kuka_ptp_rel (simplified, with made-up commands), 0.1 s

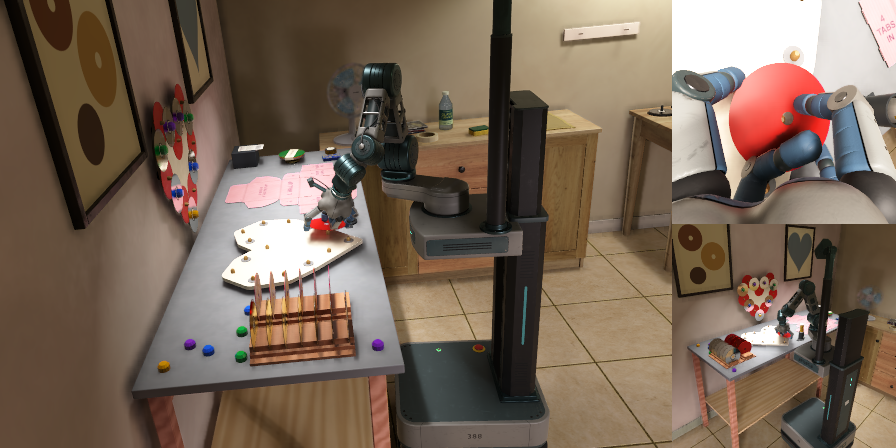R joints 30 -99 14 136 40 41 -158, 436 33 53, 35 -43 -83, -89 -43 -16, 113, tips 0 -67 159, 28 0 157, 0 65 157, 23 0 98. Torso joints 577. Base. Camera 240 1659 793, 9 -91 -41, -99 -6 -9

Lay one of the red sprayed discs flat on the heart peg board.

PTP_REL {A1 0.14, A2 -0.16, A3 0.73, A4 0.31, A5 -0.72, A6 -1.21, A7 1.24}
GRIP(98.1)
